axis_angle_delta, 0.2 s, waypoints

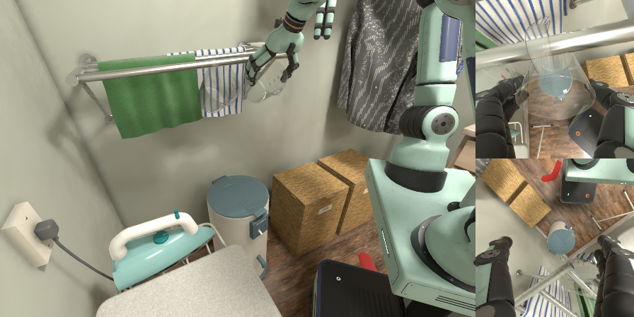R 432 -311 1389, 0 0 -100, 0 100 0, 152, tips 0 -92 177, 15 90 178, -15 90 178. L 588 -155 1262, 42 -33 -84, -75 -66 -11, 107, tips 0 67 176, 15 -62 178, -15 -62 178. Camera 423 614 1425, 30 -79 -53, -94 -33 -4

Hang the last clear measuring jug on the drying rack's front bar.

right position: 0.0 0.0 0.0
left position: 0.4 -0.3 -0.4; rotation: -0.70 -0.71 -0.05 0.5; gripper: 9.2; thumb: 0.0 -2.3 0.0; index: 0.0 2.2 -0.1; middle: 0.0 2.3 -0.1
